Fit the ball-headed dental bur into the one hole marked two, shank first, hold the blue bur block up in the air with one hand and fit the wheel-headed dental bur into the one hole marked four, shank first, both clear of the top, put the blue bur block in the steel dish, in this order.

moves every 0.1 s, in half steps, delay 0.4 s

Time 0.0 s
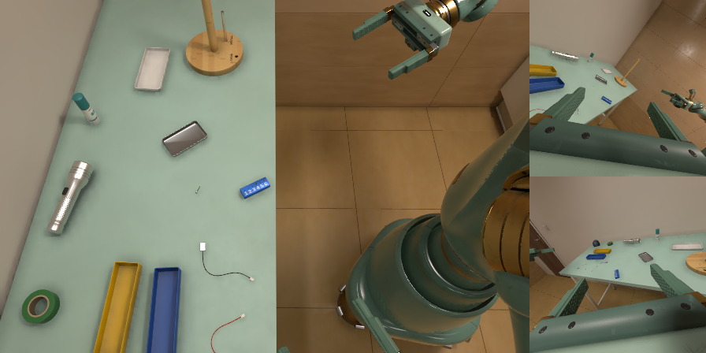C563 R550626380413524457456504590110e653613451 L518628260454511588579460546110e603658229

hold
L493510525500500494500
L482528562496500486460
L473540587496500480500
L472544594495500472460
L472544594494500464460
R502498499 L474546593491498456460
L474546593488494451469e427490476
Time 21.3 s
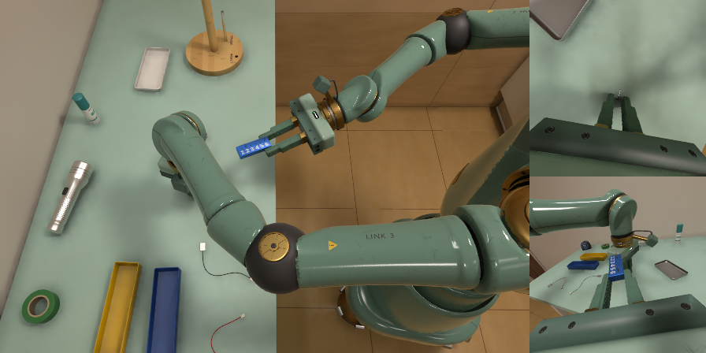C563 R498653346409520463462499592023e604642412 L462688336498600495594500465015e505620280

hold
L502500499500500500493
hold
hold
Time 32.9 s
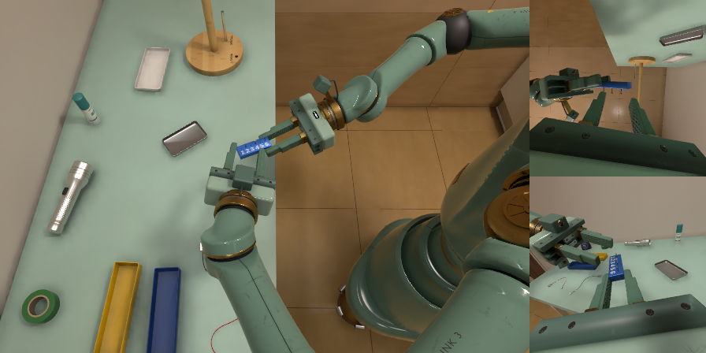C563 R498653346409520463462499592023e604642412 L492645339512536592404480521042e524608229

L489504500449542523500e451496581
L493506503450546521500e451486592
L495510504451548518500
L496510506452550514500
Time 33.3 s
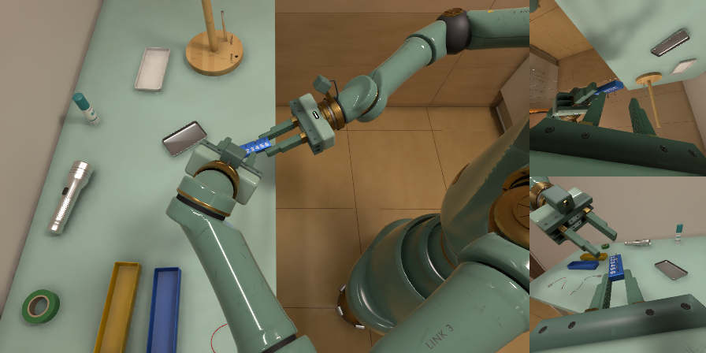C563 R498653346409520463462499592023e604642412 L489645339520564574416472546042e518610236

L501512508458544509500
L508516510468536507500
L519524509480522504500
L526528511490510502500
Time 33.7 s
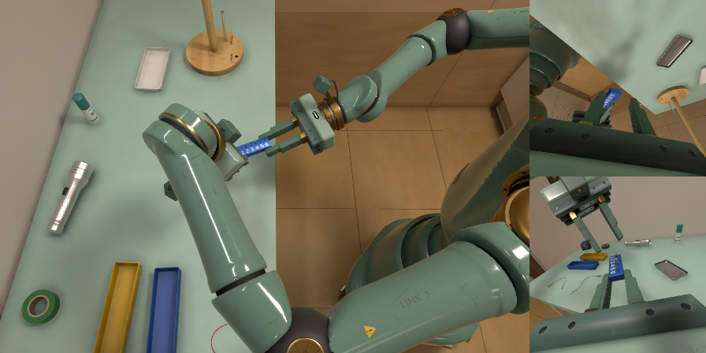C563 R498653346409520463462499592023e604642412 L487646339526588541440482578042e509608254

L523522508
L512510504
hold
hold
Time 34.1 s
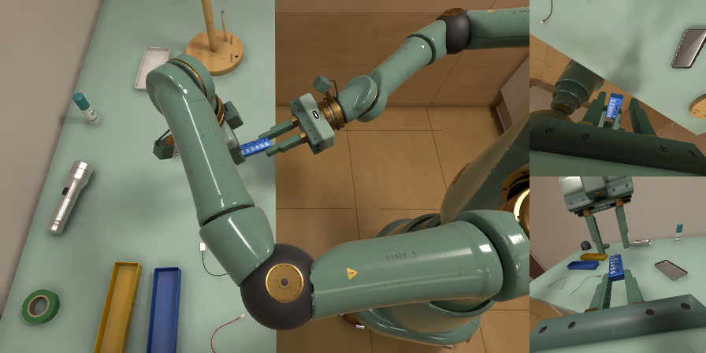C563 R498653346409520463462499592023e604642412 L489650341528595511463500593042e505604269

L502500499502500499490
L502502499502500499460
L502500499500500500460
hold
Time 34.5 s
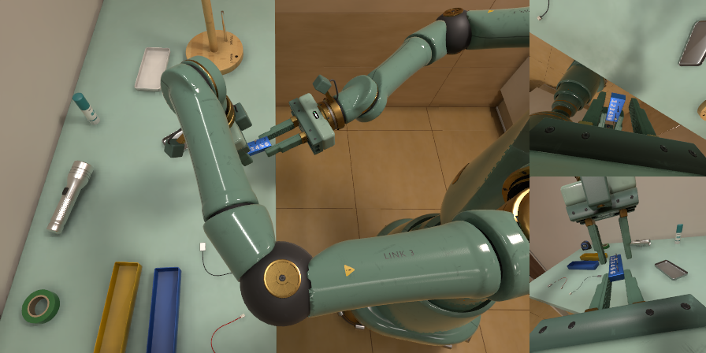C563 R498653346409520463462499592023e604642412 L491652342528596511463500593042e505605269

hold
hold
hold
R502498499500500500513
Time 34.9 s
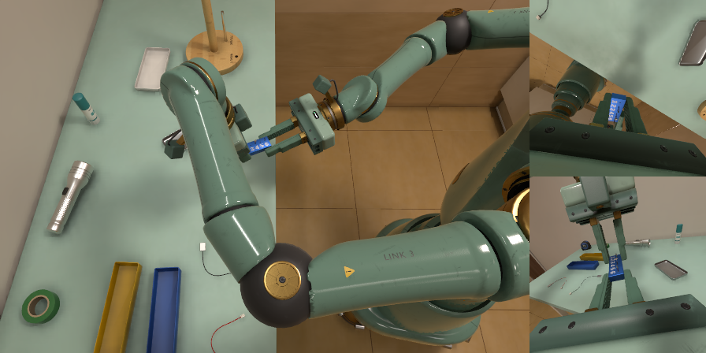C563 R498653346409520463462499592023e604642412 L491653342528595511463500593023e505605269

hold
hold
hold
R510498504 L494496496
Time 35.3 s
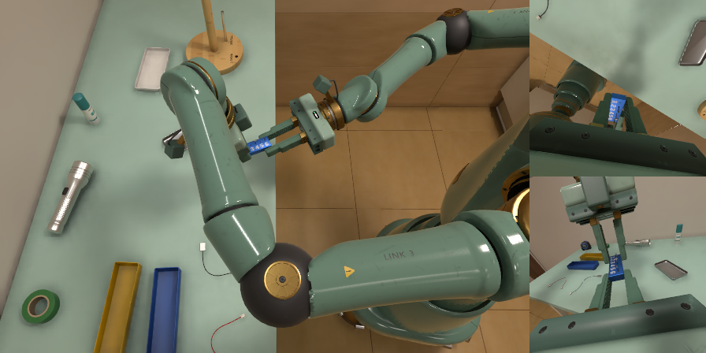C563 R498653346409520463462499592035e604642412 L491653342528595511463500593023e505605269

R531492511 L485490491
R549488519 L479488491499506498500
R557486524 L478492498499516498500
R563486526 L479502507500530500500
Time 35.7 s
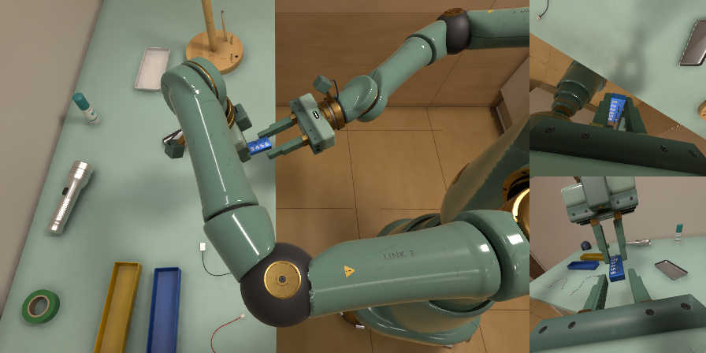C563 R498653346409520463462499592036e604642412 L491653342528595511463500593023e505605269

R568484528 L479508513498548501500
R573484530 L481514517496560502500
R576484531 L481516521496566502500
R561486522 L481518523498568501500
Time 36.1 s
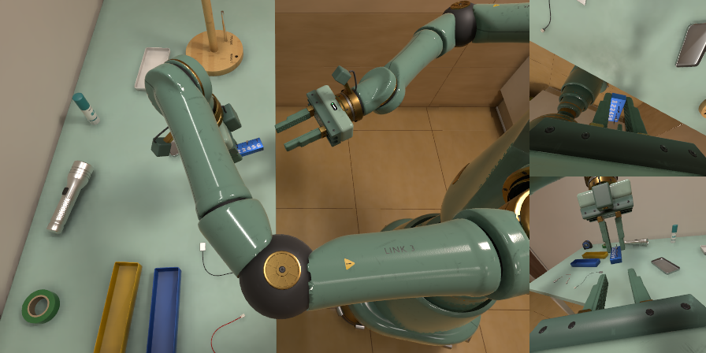C563 R510650351409520463462499593036e612643421 L486652341530595508475500597023e504603273

R531492511 L479518522498568501500
L476518521498568501500
L477518523498568501500
L478516524497568503500
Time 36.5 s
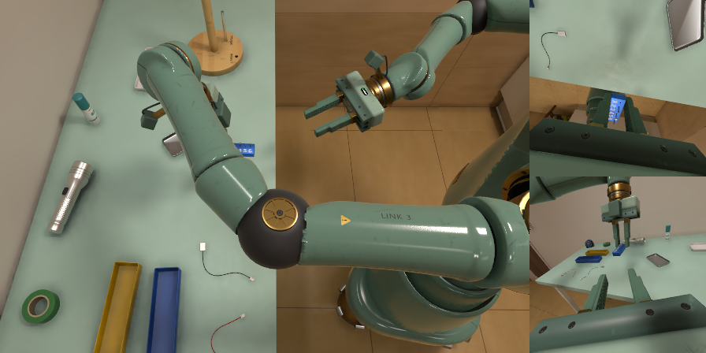C563 R524647357409520463462499593036e623642430 L481655346530595492520501598023e504600288

L478518524497568503500
L475518523499570503500
L475518523498568501500
L474518526496570502500
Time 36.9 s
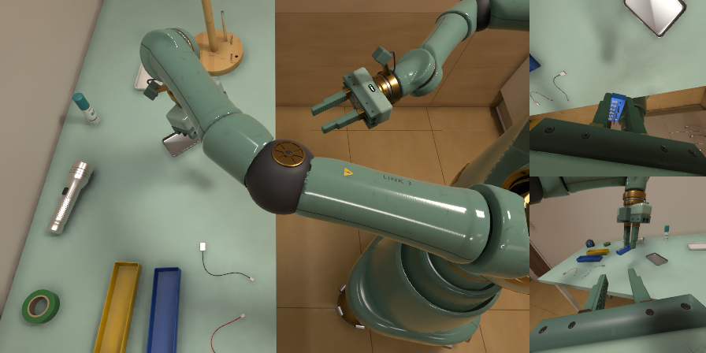C563 R525647357409520463462499592036e623642431 L477659350525595480559502581023e506599300

L475516528497568503500
L475518528499568503500
L474518526499568503500
L473518529499568503500
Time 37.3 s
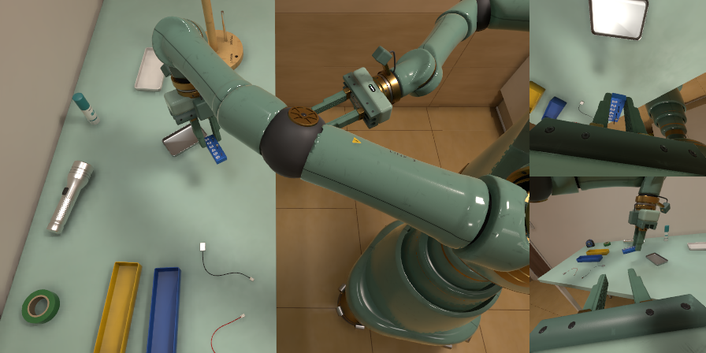C563 R525647357409520463462499592036e623642431 L471664355509595469593503537023e511601316

L474516530499568503500
L475518530498568501500
L476518531498568501500
L474518532501568502500
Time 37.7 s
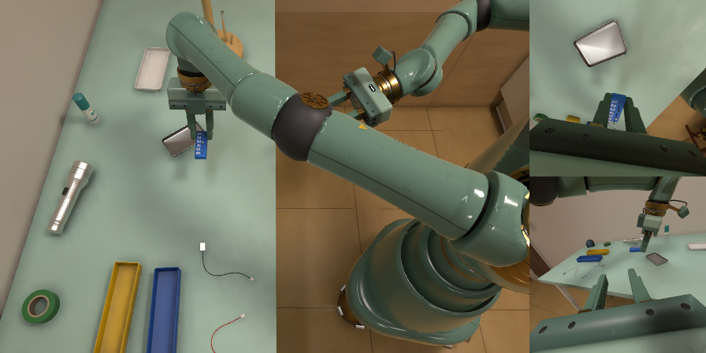C563 R525647357409520463462499592036e623642431 L466667361494595468600504494023e514603321

L474518532501568502500
L478520531501564502500
L480522530501560502500
L483526522501546502500
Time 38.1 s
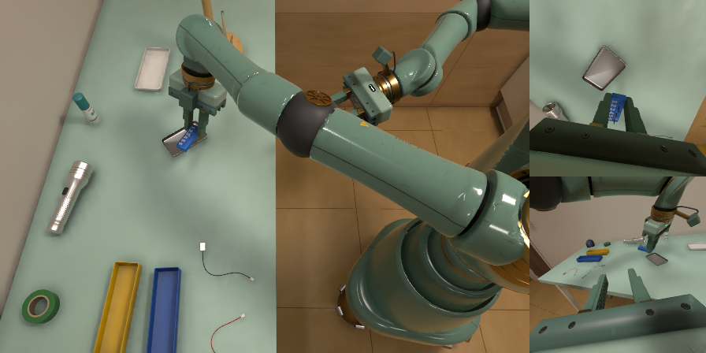C563 R525647357409520463462499592036e623642431 L460672368477594476581505442023e516606324

L490532513501526502500
L498530505500512500500
hold
hold
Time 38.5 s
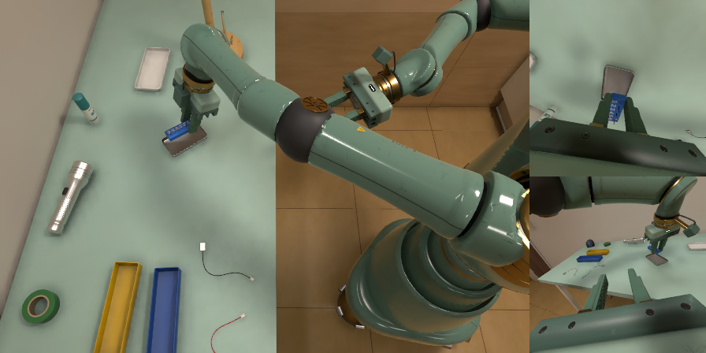C563 R525647357409520463462499592036e623642431 L456677374469594488551506414023e515609323

hold
hold
L500502500
L500506500
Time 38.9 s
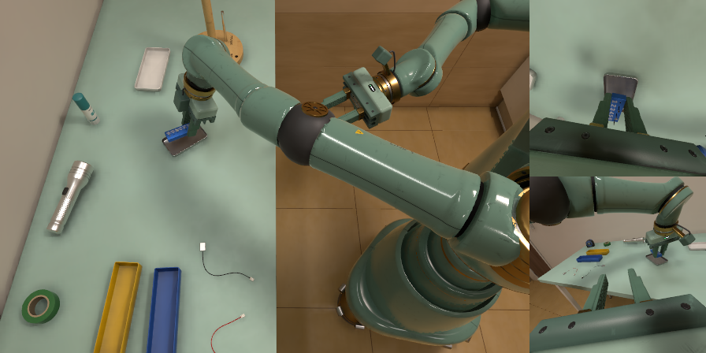C563 R525647357409520463462499592036e623642431 L456681375468594490546506411023e516612324

L502508499
L503508501
L502510499
L503510501
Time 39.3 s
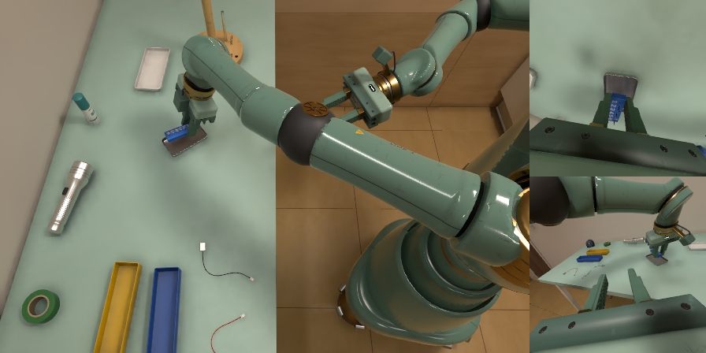C563 R525647357409520463462499592036e623642431 L456682375469594490546506412023e517613324

L502508499
L500508500
L499508498
L502510499
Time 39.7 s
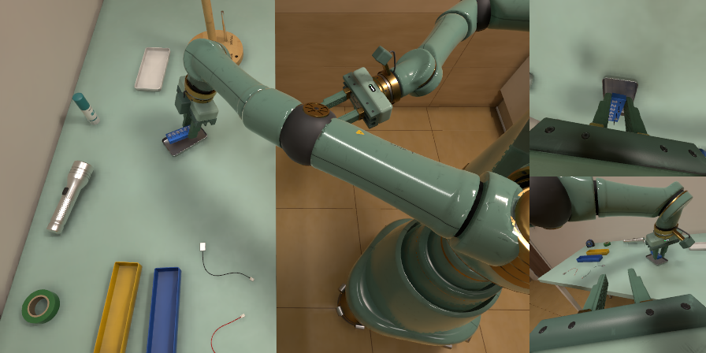C563 R525647357409520463462499592036e623642431 L456684375469594490546506412023e517614325

L502508499
L500508500
L500506500
L500504500
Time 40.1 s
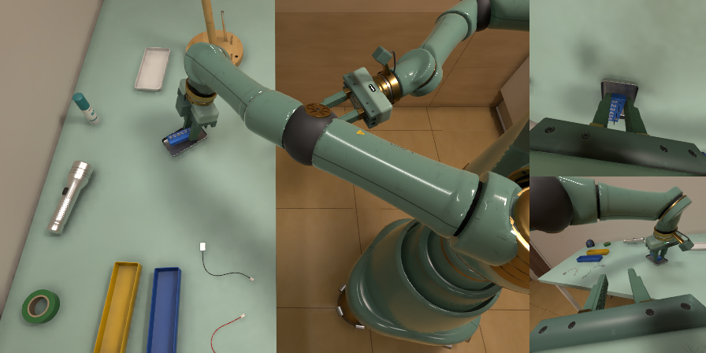C563 R525647357409520463462499592036e623642431 L456686375469594490546506412023e518615326

L500502500
L502506499
L500498500
hold
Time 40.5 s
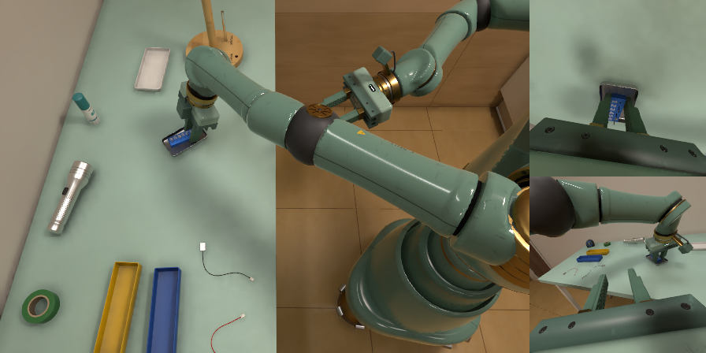C563 R525647357409520463462499592036e623642431 L456688375469594490546506412023e519617327

hold
hold
hold
hold
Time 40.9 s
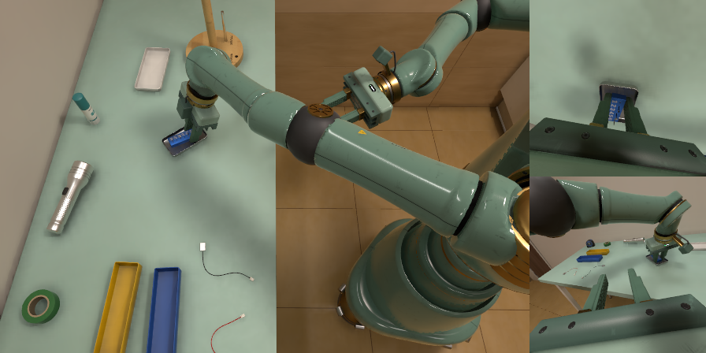C563 R525647357409520463462499592036e624642431 L456688375469594490546506412023e519617327

L502500499500500500510
L502500499500500500506
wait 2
L502492499
L501476497
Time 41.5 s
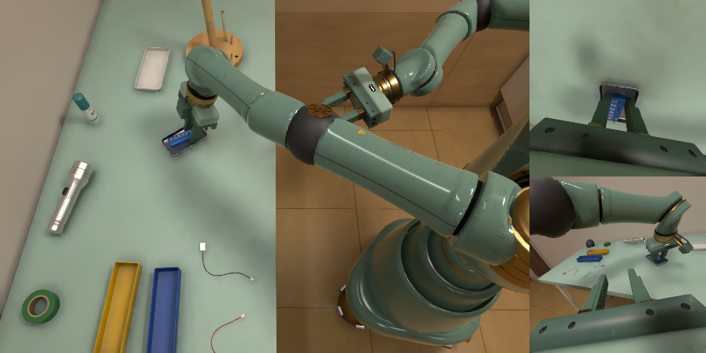C563 R525647357409520463462499592036e623642431 L456688375469594490546506412033e519617327

L505458496
L515448489
L526442480
L542442470
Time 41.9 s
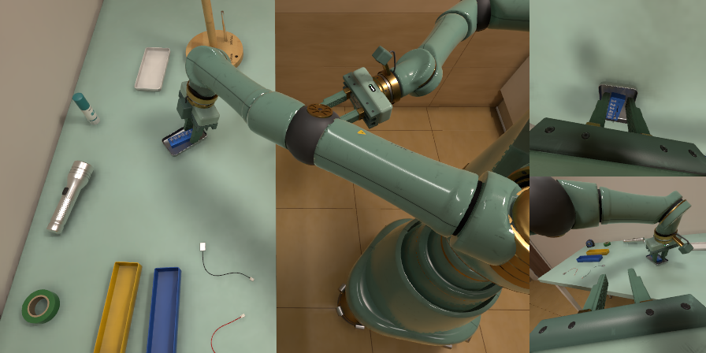C563 R525647357409520463462499592036e623642431 L456687375469594490546506412029e519617327

L552444463
L557444459
L550454464501498497500
L528474480
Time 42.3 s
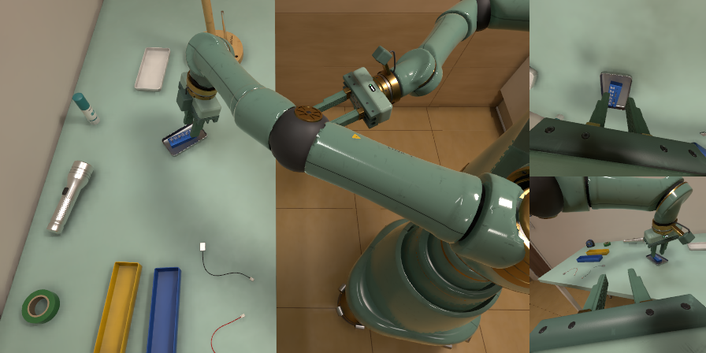C563 R525647357409520463462499592036e624642431 L459677373468594490546506411029e512607318

hold
hold
hold
hold
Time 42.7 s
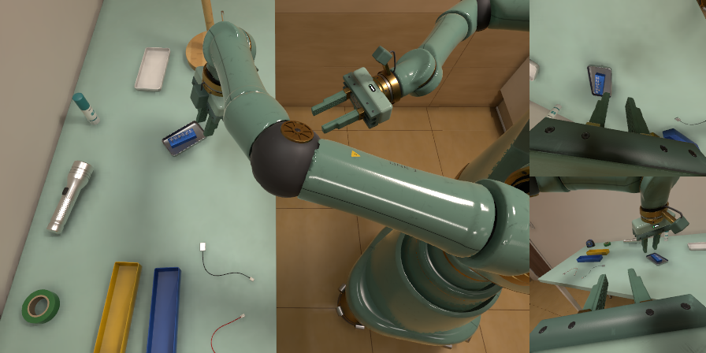C563 R525647357409520463462499592036e624642431 L470665364468594490546507412029e507594301

hold
hold
hold
L502498499
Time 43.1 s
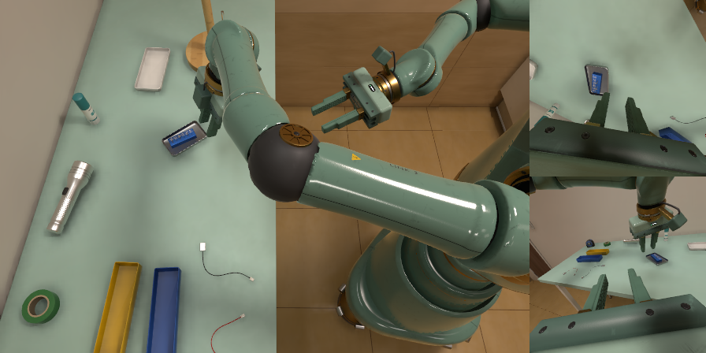C563 R525647357409520463462499592036e623642431 L470665364469594490547506412029e507594302

hold
hold
hold
hold
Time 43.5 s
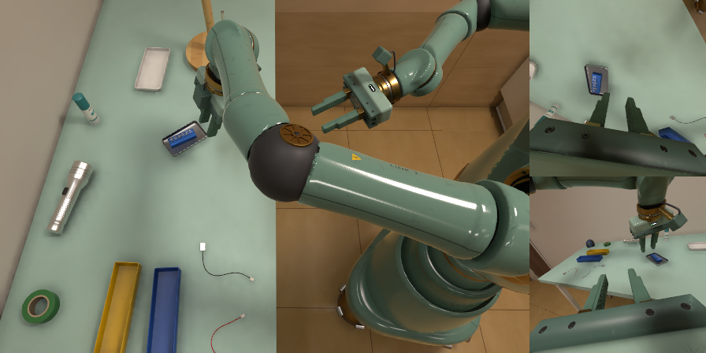C563 R525647357409520463462499592036e623642431 L470665364469594490547506412029e507594302

hold
hold
hold
hold
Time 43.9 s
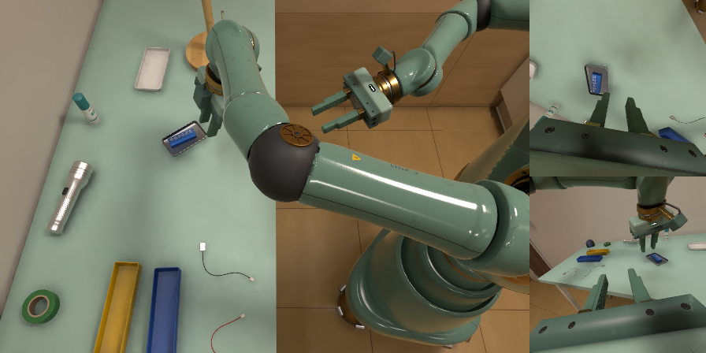C563 R525647357409520463462499592036e623642431 L470665364469594490547506412029e507594302

done
